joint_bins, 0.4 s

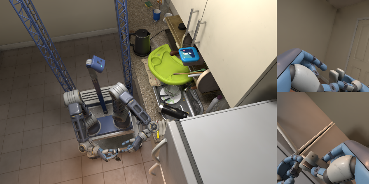R joints -30 -5 -26 130 -59 -65 135, 588 62 1068, -4 99 16, 100 3 8, 0, tips 14 33 104, 13 48 105, 5 37 53, -9 36 47. L joints 60 -2 28 113 -88 -91 132, 576 114 1095, -4 -97 -25, -92 13 -37, 20, tips 13 -17 104, 13 -62 105, 5 -36 62, -8 -34 56. Torso joints 271. Camera 938 139 2238, -53 11 -84, 22 98 -1

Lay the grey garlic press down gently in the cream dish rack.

128 131 128 129 133 121 129 0 129 128 128 128 130 129 128 128 128 128 128 128 125 127 128 103 105 122 100 61 128 128 128 128 128 128 128 128 128 128 128 128 128
